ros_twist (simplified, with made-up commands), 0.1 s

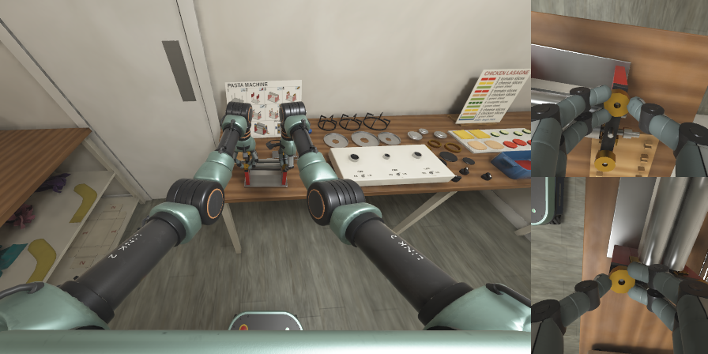R 663 -84 131, 0 0 -100, 97 25 0, 14, tips 0 -16 145, 12 16 146, -12 15 146. L 664 83 131, 0 0 -100, -14 99 0, 14, tips 0 16 145, 12 -16 146, -12 -15 146. Base. Head 0 49. Camera 134 1 671, 65 0 -76, 0 -100 0

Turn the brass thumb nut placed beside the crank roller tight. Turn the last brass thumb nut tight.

right_twist: {linear: {x: -0.001, y: 0.004, z: 0.000}, angular: {x: -0.01, y: -0.03, z: -2.09}}
right_gripper: {position: 0.000}
right_thumb: {thumb_x: 0.000, thumb_y: 0.000, thumb_z: 0.000}
right_index: {index_x: 0.000, index_y: 0.000, index_z: 0.000}
right_middle: {middle_x: 0.000, middle_y: 0.000, middle_z: 0.000}
left_twist: {linear: {x: 0.005, y: 0.001, z: 0.000}, angular: {x: 0.04, y: 0.00, z: -2.10}}
left_gripper: {position: 0.000}
left_thumb: {thumb_x: 0.000, thumb_y: 0.000, thumb_z: 0.000}
left_index: {index_x: 0.000, index_y: 0.000, index_z: 0.000}
left_middle: {middle_x: 0.000, middle_y: 0.000, middle_z: 0.000}
cmd_vel: {linear: {x: 0.000, y: 0.000}, angular: {z: 0.00}}
head: {pan: 0.00, tilt: 0.00}
